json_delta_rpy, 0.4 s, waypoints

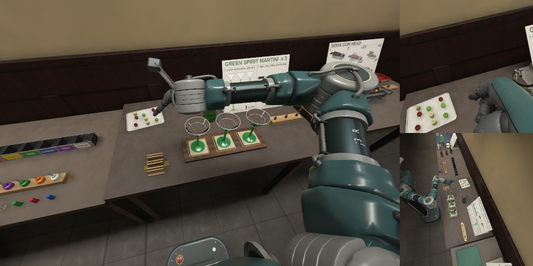R 564 16 1096, 36 61 -70, 86 -51 0, 70, tips 15 -12 123, 15 101 125, 6 43 74, -10 40 66, -21 39 60. Base. Head -13 49. Camera 128 -20 1414, 63 -14 -76, -22 -98 0

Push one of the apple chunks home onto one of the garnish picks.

{"arm": {"position": {"x": 0.7, "y": -0.3, "z": -0.1}, "rotation": {"roll": -0.3, "pitch": 0.0, "yaw": 0.0}, "thumb": {"thumb_x": 0.0, "thumb_y": 0.2, "thumb_z": -0.1}, "index": {"index_x": -0.1, "index_y": 4.4, "index_z": -1.9}, "middle": {"middle_x": 0.0, "middle_y": 0.0, "middle_z": -0.1}, "ring": {"ring_x": 0.0, "ring_y": 0.1, "ring_z": 0.0}, "little": {"little_x": 0.2, "little_y": -0.1, "little_z": 0.0}}, "base": {"forward": 27.3, "left": -5.4, "turn_left": 7.6}, "head": {"pan": -1.0, "tilt": -0.8}}
